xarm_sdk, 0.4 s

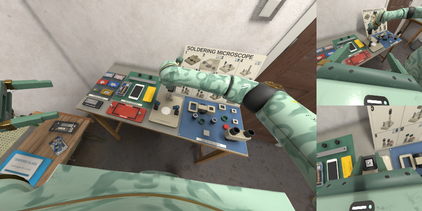R 600 -24 908, 61 -11 -78, -18 -98 0, 33. L 301 331 1097, 60 -70 -38, -78 -62 -10, 110. Base. Camera 150 8 1329, 56 6 -82, 11 -99 0
right.set_servo_cartesian([599.8, -23.7, 908.3, -179.8, -38.5, -10.6])
right.set_gripper_position(259)
left.set_servo_cartesian([300.7, 330.9, 1096.7, -165.6, -66.9, -64.9])
left.set_gripper_position(850)
base.move(0.0, 0.0, 0.0)

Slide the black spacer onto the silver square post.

right.set_servo_cartesian([600.3, -24.5, 870.0, -180.0, -38.5, -10.5])
right.set_gripper_position(181)
left.set_servo_cartesian([300.8, 330.7, 1096.7, -165.6, -66.9, -64.9])
base.move(0.1, 0.0, 0.0)
